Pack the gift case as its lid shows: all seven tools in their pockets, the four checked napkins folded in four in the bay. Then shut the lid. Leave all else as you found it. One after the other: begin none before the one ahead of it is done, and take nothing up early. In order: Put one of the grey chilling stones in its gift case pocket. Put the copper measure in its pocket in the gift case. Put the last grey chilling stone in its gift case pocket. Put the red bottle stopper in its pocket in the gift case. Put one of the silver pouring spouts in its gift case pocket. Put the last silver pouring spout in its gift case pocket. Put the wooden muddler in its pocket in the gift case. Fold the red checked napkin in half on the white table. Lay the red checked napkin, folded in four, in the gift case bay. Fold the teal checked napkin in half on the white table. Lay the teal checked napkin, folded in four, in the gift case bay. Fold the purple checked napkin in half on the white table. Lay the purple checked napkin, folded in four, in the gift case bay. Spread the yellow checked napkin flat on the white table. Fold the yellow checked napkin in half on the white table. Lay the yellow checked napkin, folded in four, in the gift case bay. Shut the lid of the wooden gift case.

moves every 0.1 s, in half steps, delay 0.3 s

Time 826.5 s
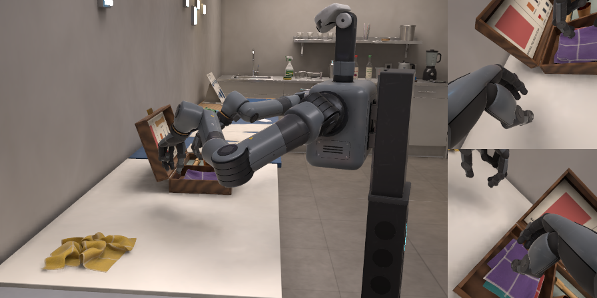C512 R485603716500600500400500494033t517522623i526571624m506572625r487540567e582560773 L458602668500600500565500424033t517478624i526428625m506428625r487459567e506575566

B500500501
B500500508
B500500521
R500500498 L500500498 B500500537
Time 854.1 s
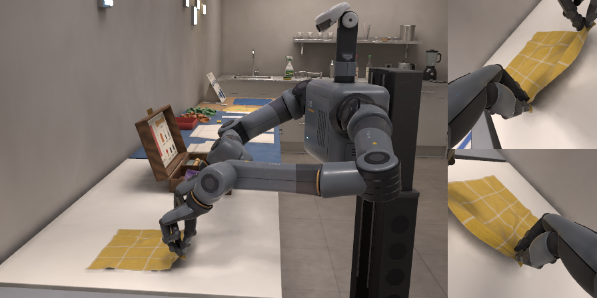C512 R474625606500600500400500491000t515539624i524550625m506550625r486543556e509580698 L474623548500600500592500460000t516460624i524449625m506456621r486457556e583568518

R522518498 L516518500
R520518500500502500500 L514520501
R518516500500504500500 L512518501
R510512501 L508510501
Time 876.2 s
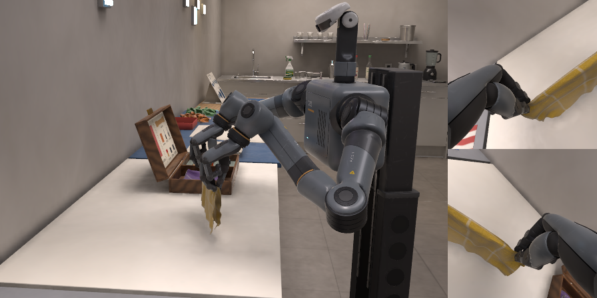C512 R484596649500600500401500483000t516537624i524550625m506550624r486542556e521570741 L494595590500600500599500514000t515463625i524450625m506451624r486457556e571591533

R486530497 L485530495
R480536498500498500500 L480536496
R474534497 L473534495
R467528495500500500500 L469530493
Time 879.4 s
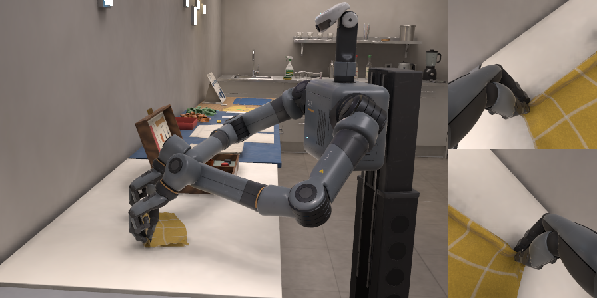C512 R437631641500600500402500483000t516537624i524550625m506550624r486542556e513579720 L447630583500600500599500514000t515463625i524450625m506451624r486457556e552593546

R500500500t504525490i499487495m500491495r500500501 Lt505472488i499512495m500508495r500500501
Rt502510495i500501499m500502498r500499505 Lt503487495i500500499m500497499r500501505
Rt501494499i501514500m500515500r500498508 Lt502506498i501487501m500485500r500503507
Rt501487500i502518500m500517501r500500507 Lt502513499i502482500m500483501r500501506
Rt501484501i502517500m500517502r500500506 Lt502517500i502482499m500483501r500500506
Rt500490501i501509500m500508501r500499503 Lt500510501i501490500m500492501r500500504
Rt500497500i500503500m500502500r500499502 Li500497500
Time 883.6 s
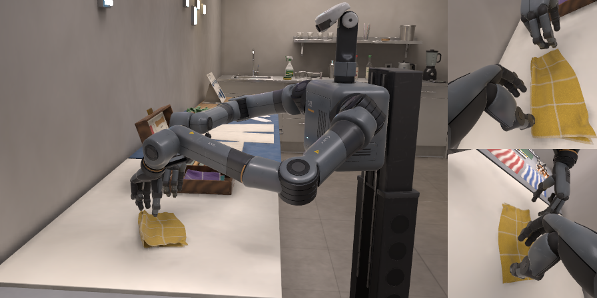C512 R462613641500600500473500404047t517515623i526579625m506579625r487540567e516562739 L449612592500600500556500417047t516485624i526421625m506421625r487460566e544577541

R501512470500484500500 L488514525500516500500
R503514468500484500500 L489514527500518500500
R503514468500482500500 L489514527500518500500
R503512468500482500500 L491514527500518500500
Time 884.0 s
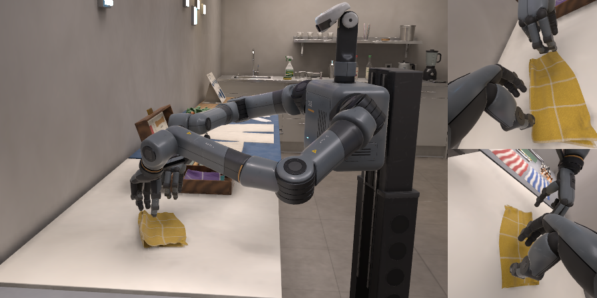C512 R463615637500600500480500402047t517515623i526579625m506579625r487540567e514564734 L448614596500600500549500413048t516485624i526421625m506421625r487460566e540577545

R501512468500482500500 L491514529500518500500
R501514468500482500500 L489514527500516500500
R503514468500482500500 L489514527500516502500
R503518468500484502500 L491518529500518502500
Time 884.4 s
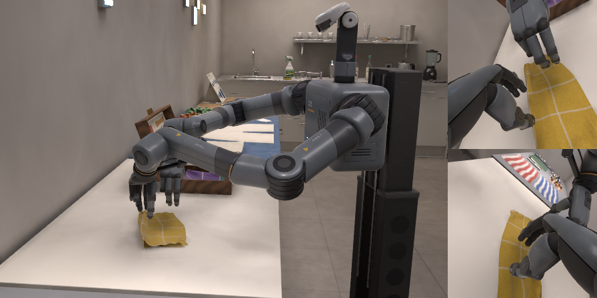C512 R463618631500600500492500400047t517515623i526579625m506579625r487540567e511565729 L446616601500600500539500408048t516485624i526421625m506421625r487460566e536577550

R503524468500484502500 L493524529500518500500
R503532470500482500500 L495532529500516500500
R501538472500484500500 L497538526500514500500
R502540482500490500500 L498542516500510500500
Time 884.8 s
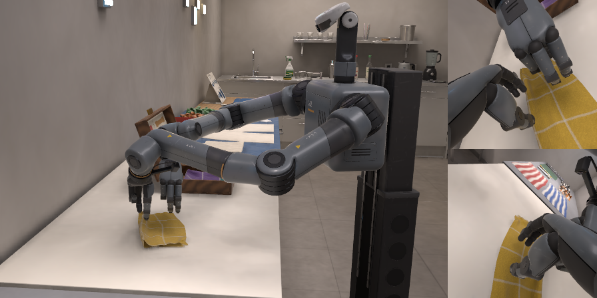C512 R464622623500600500506500400047t517515623i526579625m506579625r487540567e508568719 L443621608500600500525500403048t516485624i526421625m506421625r487460566e530576559

R501538492 L499540506
R500532498e501506494 L500530500
R500522500 L500522500
R502510500 L500512500
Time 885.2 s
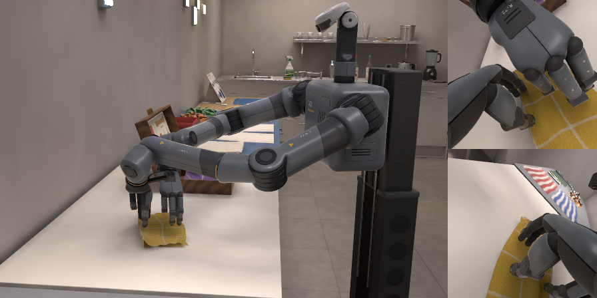C512 R464629619500600500516500401047t517515623i526579625m506579625r487540567e507571714 L442628612501600500516500401048t516485624i526421625m506421625r487460566e528576564

hold
hold
Lt501500500i500499500
Rt501503500i500497500m500497500 Lt501496500i500503500m500503500
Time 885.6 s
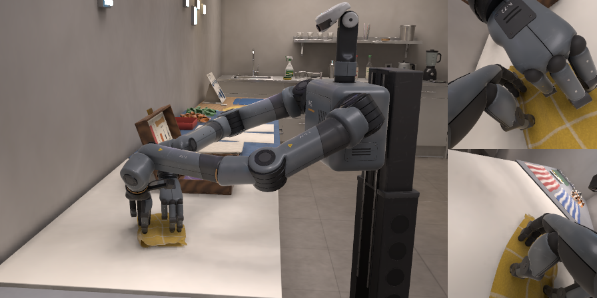C512 R464633618500600500516500401047t516515623i526579625m506579625r487540567e507572713 L442632612500600500516500401048t516486624i526422625m506421625r487460566e528577566

Rt501506500 Lt501493499
Rt502516498i499492499m500493498r500500497 Lt501483498i499508499m500507499r500500498
Rt502526495i499487498m500488497 Lt502475495i499513498m500512497r500500497
Rr500500497 Lt501481496
Rt501509498m500494499r500500497 Lt501493499m500506499r500500497
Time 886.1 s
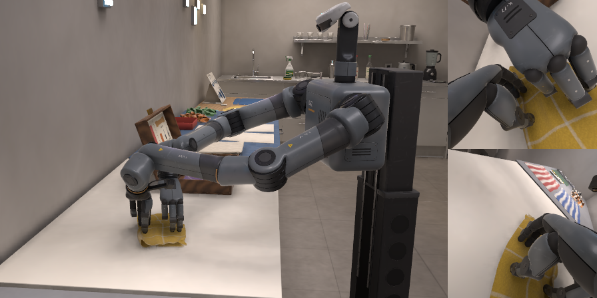C512 R464633618500600500516500401039t517520623i526575625m506575624r487540566e507572713 L442632612500600500516500401038t517479623i526425625m506425624r487460566e528577566

Rt500498501m500498501r500500497 Lt500502501i500502500r500500497
Rt499493503i500500501r500500497 Lt499506502m500500501
R498502502t499493502m500500501r500500497 Lt499505502i500500501m500500501r500500497
Rt499495502r500501498 Lt499505502i500499501
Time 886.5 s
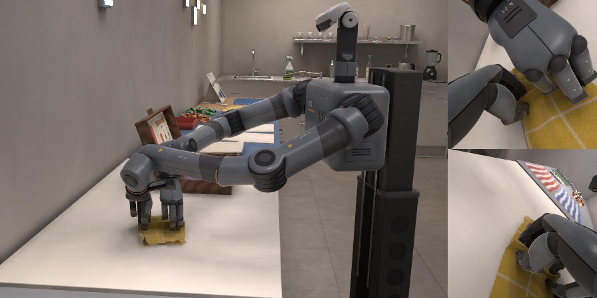C512 R464634618500600500516500401010t518539619i525565623m506565622r487541562e507572713 L442633612500600500516500401011t518462620i525435623m506435622r487460563e528577566

Rt500496501m500500501 Lm500500501r500499499
Rt500502500i500499500m500498500r500501501 Lt500498500i500502500m500502500r500499501
Rt501511497i500494499m500494498 Lt501488497i499506499m500507499
Rt502519493i499490497m500490496r500501500 Lt502480493i499511497m500511496r500499500
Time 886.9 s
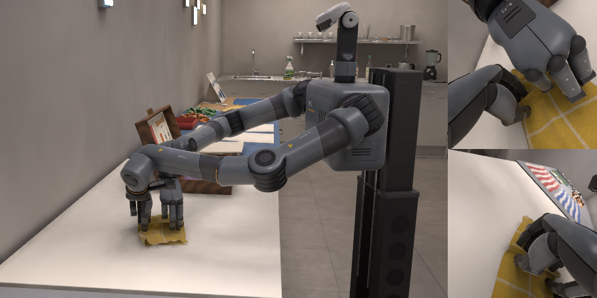C512 R464633618500600499516499401016t517532622i525565624m506565624r487541559e507572713 L442633612500600500516500401017t517469623i525435624m506434624r487459559e528577566

Rt502518493i499490497m500491497r500501498 Lt502480492i499511497m500510496r500499498
Ri499493498m500494498 Li499509497m500508497
Rt501510497m500495499r500500498 Lr500499497
Rt501511496i499493498m500494498 Lt502487495i499509497
Rt501512496i499492498m500493498r500500499 Li499510497m500507498
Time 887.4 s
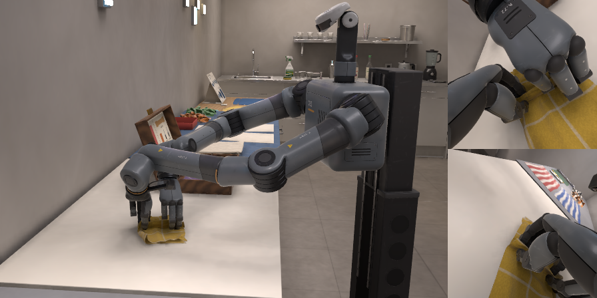C512 R464634618500600500516500401000t518544619i525558622m506558621r487543559e507572713 L442633612500600500516500401000t517457619i525441623m506442621r487458559e528577566

Ri499491497 Lt502486495
Rt502513495m500492497 Li499511497m500508497
Ri499490497 Lt502485494
Rt502514494m500491497 Lt502484493i499512496m500509496
R500494500 L500494500
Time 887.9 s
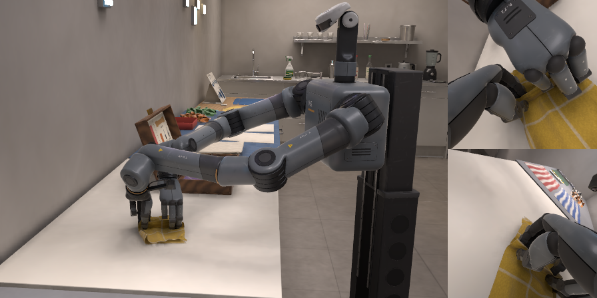C512 R464633618500600500516500401000t518544620i525558623m506557622r486543557e507572713 L442633612500600500516500401000t517457620i525442624m506443623r486457557e528577566

R500480500t502515494i499489497 L500480500
R500460500i499489496m500491496 L500460500t502483493m500509496
R504444502t502516493 L502442500
R506436501t502517493i499488496m500491496 L504434500i499512496
R506434499 L506434499e498476478
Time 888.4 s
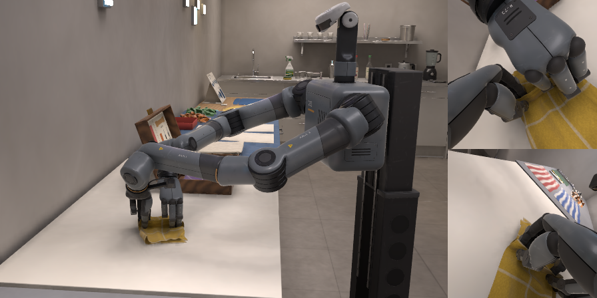C512 R464632618500600500516500401000t517543620i524557624m506556623r486543557e507571713 L442631612500600500516500401000t517457621i524442624m506444623r486457557e528577565

R506436499m500490496 L504436500m500509496
R504436500t502518492 L504436500t502482492i499513495m500510496
R504436500i499487495m500489495 L506436499
R506436499 L506434499500502500500
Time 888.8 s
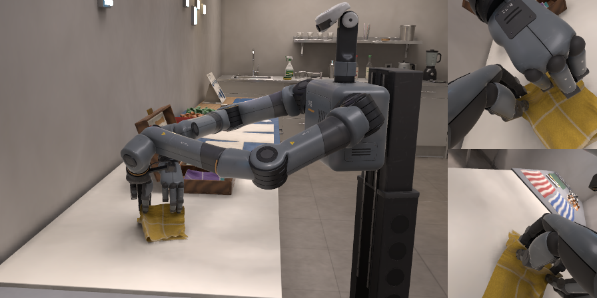C512 R465619618500600500516500401000t517543621i524557624m506556623r486543557e506567715 L443618612500600500516500401000t518457621i524442625m506444623r486457557e528573561

R510436501500498500500e495468507 L510436499500500500500
R515438505502494500500 L516438498500494500500
R523442508502490500500 L526442499500490500500i499514495
R531448511500484498500 L536448499500484498500
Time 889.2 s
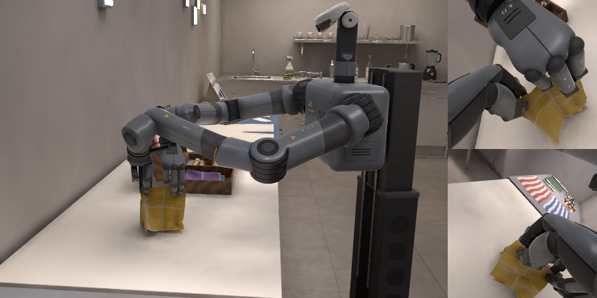C512 R466605618500600500516500401000t517543621i524557624m506556624r486543557e505561717 L444604612500600500516500401000t518457621i524442625m506445623r486457557e527569558

R536454515500480498500 L544454500500480498500
R538458514500478500500 L546460500500480500500t502481492m500510495
R538464514500480500500 L544464500500480500500
R536468515500482500500 L542468500500480498500
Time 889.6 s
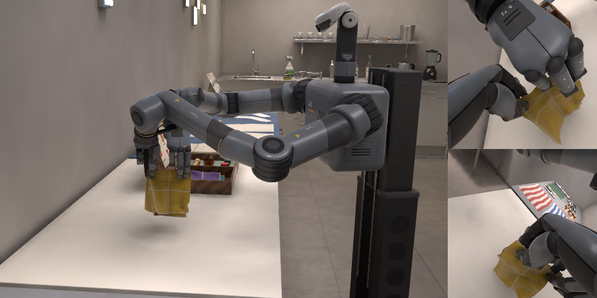C512 R470593620500600500523500403000t517543621i524557624m506555624r486543557e504556719 L449592612500600500523500403000t518458621i524443625m506445624r486457557e530567552

R527472511502484500500 L534472499500484498500
R521480508502488498500 L524480500500490498500e514490479
R513488505500492498500 L514488501500494500500e509490485
Le504500496
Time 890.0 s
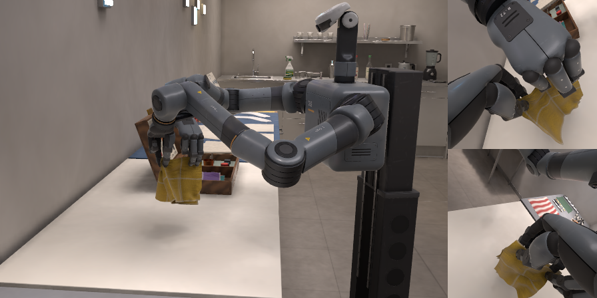C512 R479584623499600499539500408000t517543621i524557624m506555624r486543557e505553721 L460583612500600500540500408000t517457621i524442625m506445624r486457557e537568543

hold
L500500500
hold
hold
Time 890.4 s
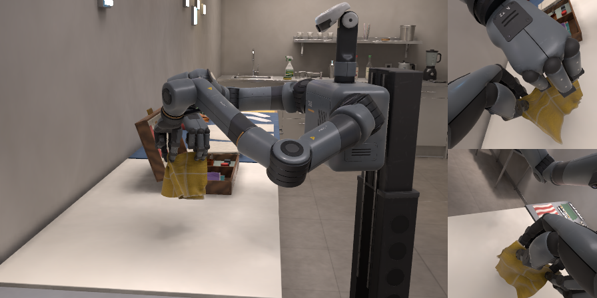C512 R481581624500600500543500410000t517543621i524557624m506555624r486543557e505553721 L462580612500600500543500410000t517457621i524442625m506445624r486457557e538567542

hold
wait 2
B500500494
B500500482
B500500467
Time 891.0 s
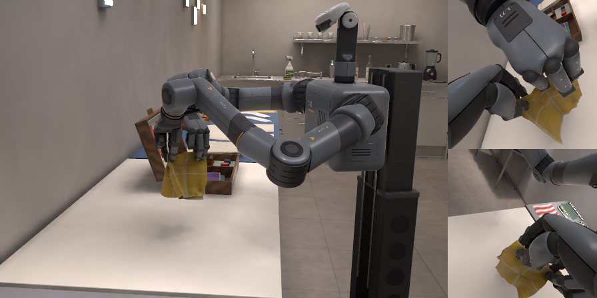C512 R481582624500600500543500410000t517543621i524557624m506555624r486543557e505553721 L462580612500600500543500410000t517457621i524442625m506445624r486457557e538567542

L501500506 B500500453
R499498506 B500500441
R501498506 L501500506 B500500433
B500500428
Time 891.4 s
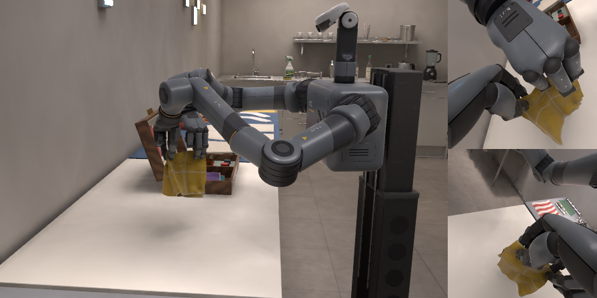C512 R480582631500600500538500407000t517543621i524557624m506555624r486543557e508553726 L460580620500600500537500407000t517457621i524442625m506445624r486457557e533567545

R502500502 B500500425
L500498500 B500500425
B500500429
B500500436
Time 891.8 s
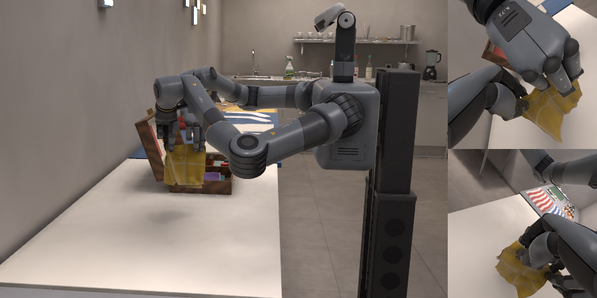C512 R480581657500600500518500402000t517543621i524557624m506555624r486543557e525553742 L458581650500600500518500402000t518457621i524442625m506445624r486457557e515567560

R500500498 B500500446
R500500496 Lt502481491m500510495 B500500458
L500500496 B500500472
L499500494 B500500486
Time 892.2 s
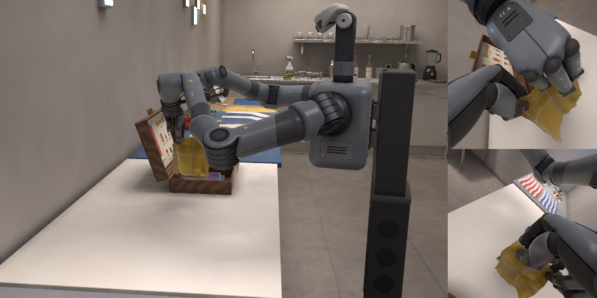C512 R486582684500600499496499400000t517543621i524557624m506555624r486543557e552553759 L463580682500600499496499400000t518457621i524442625m506445624r486457557e497567585

R499500494 L497500494
hold
R500498498 L500500498
hold
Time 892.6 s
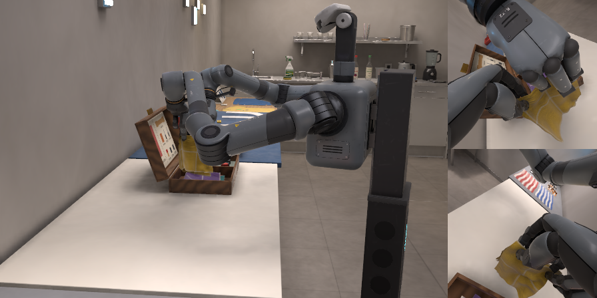C512 R488582690500600499491499400000t517543621i524557624m506555624r486543557e558553761 L465580690499600500490499400000t518457621i524442625m506446623r486457557e494567590

R500500502
hold
hold
hold
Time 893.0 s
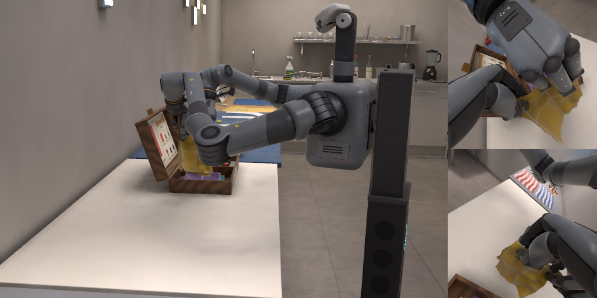C512 R488581689500600500491500400000t517543621i524557624m506555624r486543557e558553761 L465580689500600500490500400000t518457621i524442625m506446623r486457557e494567590

hold
hold
hold
hold
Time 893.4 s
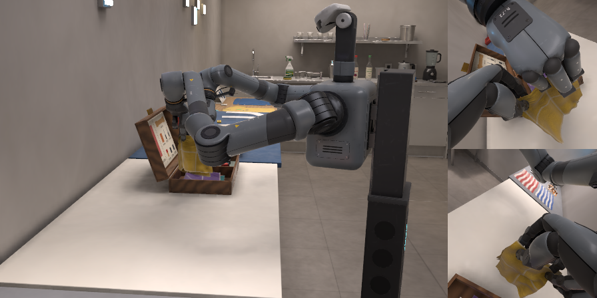C512 R487582689500600500491500400000t517543621i524557624m506555624r486543557e558553761 L465580689500600500490500400000t518457621i524442625m506446623r486457557e494567590

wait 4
R500510500 L500510500
R500522498 L500524498
R500536498 L500536498
R500542498 L500544498
R500546498 L500546500
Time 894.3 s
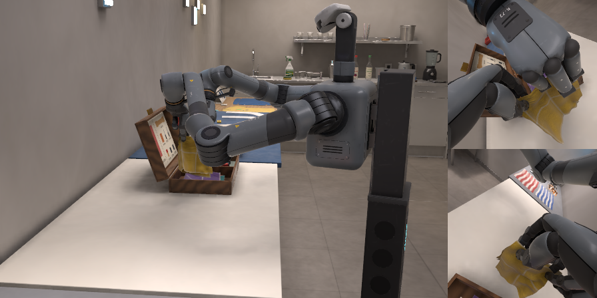C512 R487583689500600500491500400000t517543621i524557624m506555624r486543557e558553761 L465582689500600500490500400000t518457621i524442625m506446623r486457557e494567590

R500546498 L500548498
R500548500 L500546500
R498546504500500502500 L500546504
R502540516 L502540518502498500500
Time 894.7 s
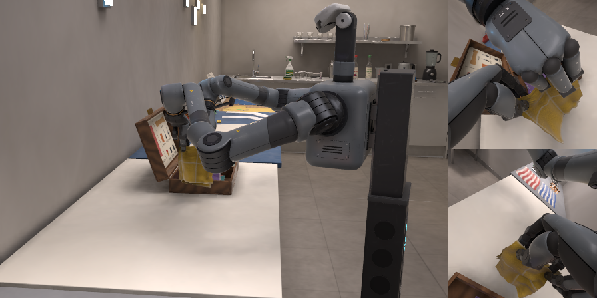C512 R487592689500600500491500400000t517543621i524557624m506555624r486543557e559557761 L465591689500600500490500400000t518457621i524442625m506446623r486457557e496571588

R503532528 L503534530
R504524538 L504524540500500500500
R504518544 L504514546
R505514548e519496514 L506514546
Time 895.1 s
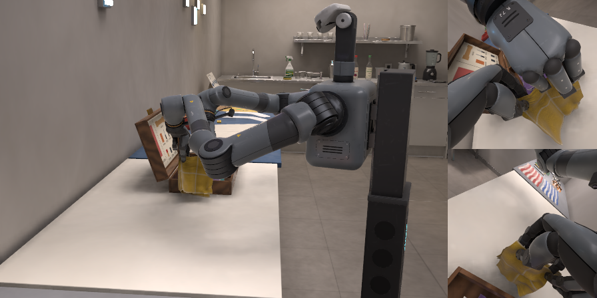C512 R487602692500600500491500400000t517543621i524557624m506555624r486543557e561562762 L465602692500600500491500400000t518457621i524442625m506446623r486457557e497576590

R504514546e519494514 L506512546
R504512546 L506512546
R504512544 L504512546
R504512546 L504512546
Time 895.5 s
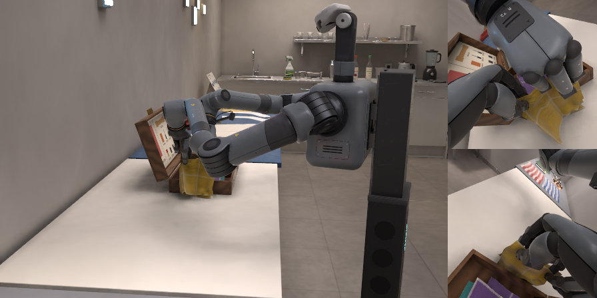C512 R488605701500600500491500400000t517543621i524557624m506555624r486543557e565562764 L466605700500600500491500400000t518457621i524442625m506446623r486457557e497577596

R504512546 L505510548
R503510548 L505508548
R505510548 L504508546
R504510546 L504510546
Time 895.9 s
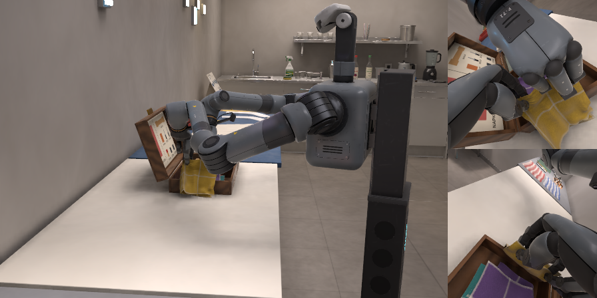C512 R489608712500600500491500400000t517543621i524557624m506555624r486543557e570562767 L467607712500600500491500400000t518457621i524442625m506446623r486457557e496576607

R504512546 L506512546
R504516544 L506514546
R504518544 L504518544
R504520542502500500500 L504520544
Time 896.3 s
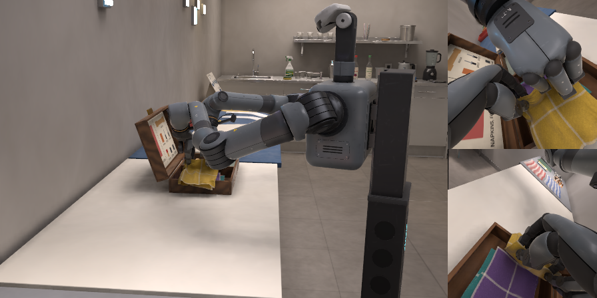C512 R490610720500600500491500400000t517543621i524557624m506555624r486543557e573563768 L467609721500600500491500400000t518457621i524442625m506446623r486457557e497576614

R504522542 L504522542
R504524540 L504522540
R502526538e504500502 L504526538
R503526534 L503526536
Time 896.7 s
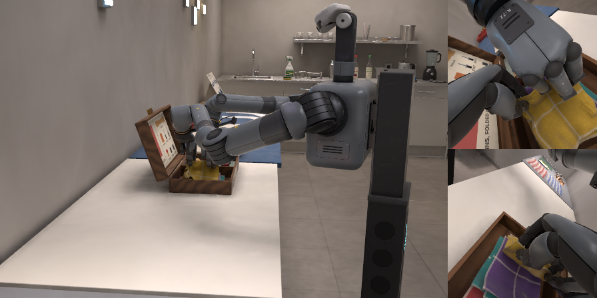C512 R491615731500600500491500400000t517543621i524557624m506555624r486543557e576564769 L468614731500600500491500400000t518457621i524442625m506446623r486457557e499574626

R503524530 L503524530
R502520524 L502518522
R502512516 L502512516
R501506506 L503506508
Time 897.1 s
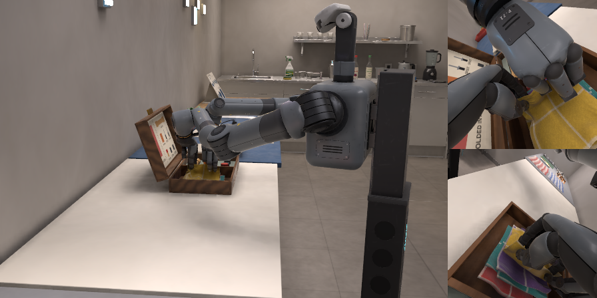C512 R492620738500600500491500400000t517543621i524557624m506555624r486543557e577564770 L469619738500600499491499400000t518457621i524442625m506446623r486457557e502573633

hold
hold
R500498500 L500500500
hold
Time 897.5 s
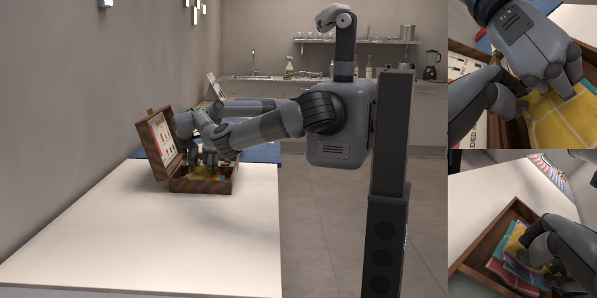C512 R492623741500600500491500400000t517543621i524557624m506555624r486543557e577565769 L469621741500600500491500400000t518457621i524442625m506446623r486457557e504573637

hold
Rt502510496i499493497m500495497r500499502 Lt501489495i499509496m500504497r500501502
Rt500495500i500503499m500505499r500498506 Lt500505500i500498499m500494500r500501505
Rt500484502i501510500m500512501r500498508 Lt499516502i501491500m500487501r500502509
Rt499482502i501512500m500513501r500498507 Lt499518502i501489500m500487501r500502507
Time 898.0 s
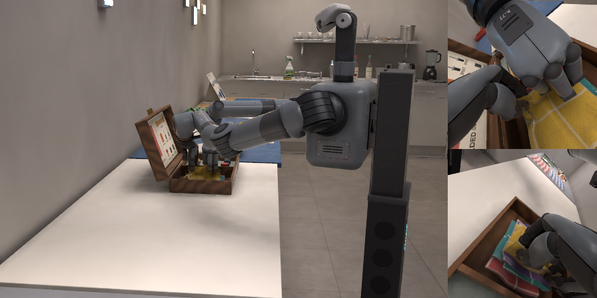C512 R492622741500600500491500400000t517543621i524557624m506555624r487542557e577565770 L469621741500600500491500400000t518457621i524442625m506446623r486457557e504573637

Rt499486502i501509501r500500504 Lt499514502m500491501r500501505
Rt500494501m500503501r500500502 Lt500506501i500497500m500497501
Lt500501500
Rm500499500
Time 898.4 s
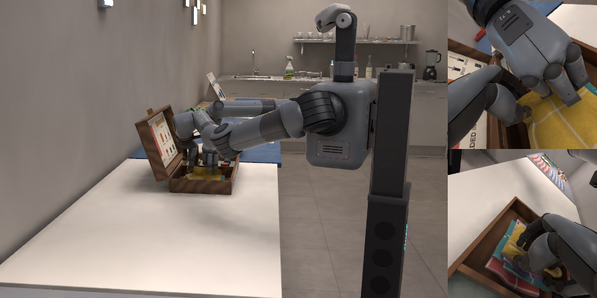C512 R492622741500600500491500400022t517528623i525567624m506567624r487540565e577565770 L469621741500600500491500400022t517472623i525433624m506433624r487460565e504573637

Rt500501500i500499500
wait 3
R500488502t500499500i500501500m500501500 L500486504t500501500i500499500
R501474506t500498500i500502500m500502500 L501470506t500502500i500498500m500498499
R503458510 L502454504500498500500
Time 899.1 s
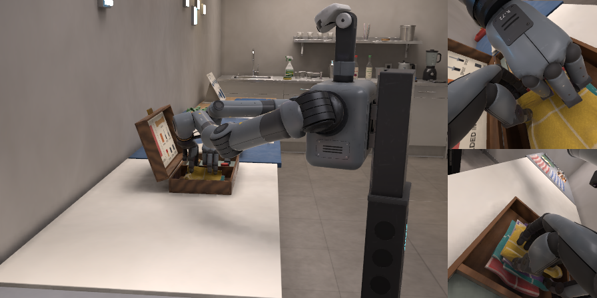C512 R492622741500600500491500400026t517526624i525568625m506568625r487540567e577565770 L469621741500600500491500400026t517474623i525432625m506432625r487460567e504573637

R507452511500504498500t500498500i500502500m500502500 L504446496500496500500t500502500i500498500m500498500
R511454509500510498500 L504452478500492500500
R517460504500516500500t500498500i500502500m500502500 L504464455500490498500t500502500i500498500m500499500e474508442
R520466502500518500500m500501500 L505470445500488498500i500499500m500499500
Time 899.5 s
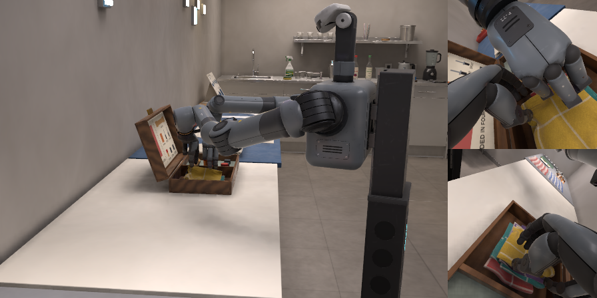C512 R492616742500600500491500400029t517524624i526570625m506570625r487540567e578563770 L470614742500600500492500400029t517476623i526430625m506430624r487460567e503571637

R520470500500520500500m500501500e536474515 L507472443500488500500t500502500i500499500m500498500
R520472500498520500500t500499500i500501500 L507472445500488500500m500499500
R520472502498520500500t500499500i500501500m500501500 L507474445498488498500i500499500m500499500
R518474502500518500500 L507476449498490498500
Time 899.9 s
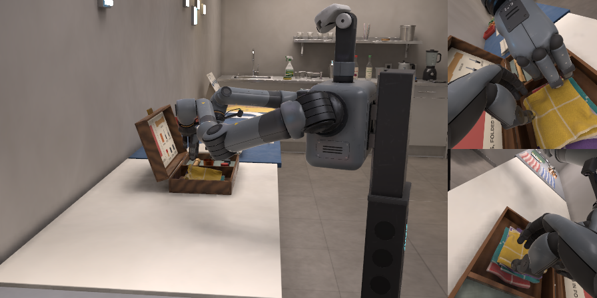C512 R496608743500600501479500402033t517522624i526572625m506571625r487540567e583559773 L471606733500600500500500400033t517478623i526429625m506429625r487460567e499572627

R516476500500516500500 L506476453500490500500
R512482499500512500500 L502482464500492500500
R510488499500508500500 L502488476498494498500
R504494502 L501494488
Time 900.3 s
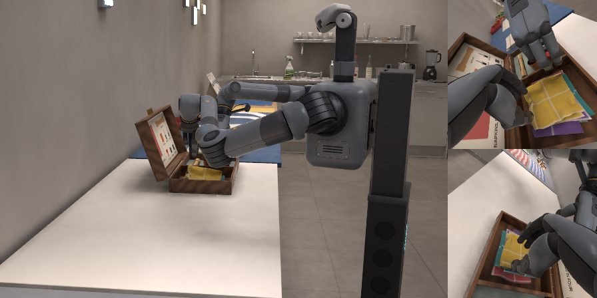C512 R500602744500600500465500406034t517521624i526573625m506572625r487540567e591554776 L472601722500600500508500400035t517479623i526428625m506428625r487460567e496574615

hold
R500500500 L500500500500500500500
hold
L500498498
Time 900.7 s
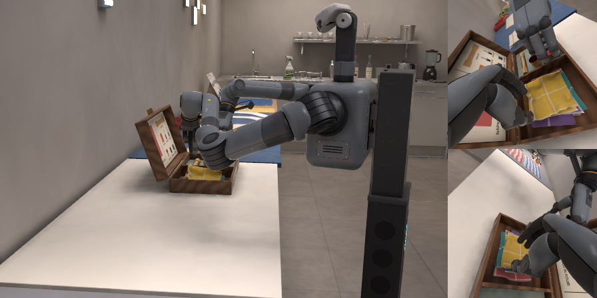C512 R501600744500600501461500408035t517521624i526573625m506572625r487540567e595552776 L473598717500600500512500401035t517479623i526428625m506428625r487460567e496575609

R505496506500504500500 L499488494502494498500
R507492513500508500500 L501476488504488496500
R512486519498510500500 L502462480507480493500
R514484523498512500500 L501452474509476489500
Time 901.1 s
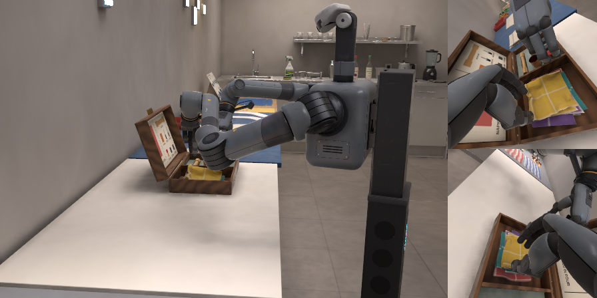C512 R501600743500600500461500408035t517521624i526573625m506572625r487540567e595552776 L473598717500600500513500401035t517479623i526428625m506428625r487460567e496575609

R514484523500514500500 L499448470509474489500
R514486523500514500500 L497450470509474489500
R514490521500514500500 L493460473509474489500
R512492521500514500500 L490468475509474489500
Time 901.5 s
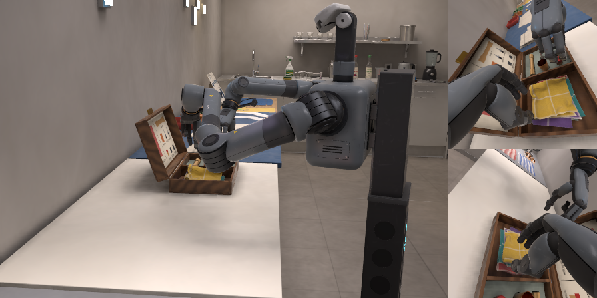C512 R504596748500600500452500412035t517521624i526573625m506572625r487540567e600548777 L473588712506600507530505405035t517479623i526428625m506427625r487460567e496575603

R510496519500514500500 L485476473509474489500
R508498519500514498500 L483478473509472489500
R508498517500514500500 L483480473509474489500
R508500517500514500500 L483480473509474489500
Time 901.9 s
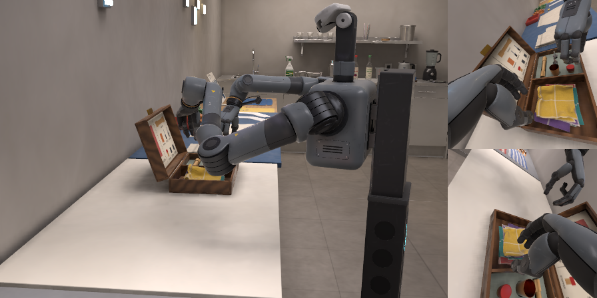C512 R507595753499600500443500418035t517521624i526573625m506572625r487540567e606545777 L471581706512598517549509413035t517479623i526428625m506427625r487460567e497577598

R508500517500514500500 L483478473509474489500
R508498517500514500500 L483480473509474489500
R508498517500514500500 L484478475509474491500
R510500517500514500500 L484480475507472489500
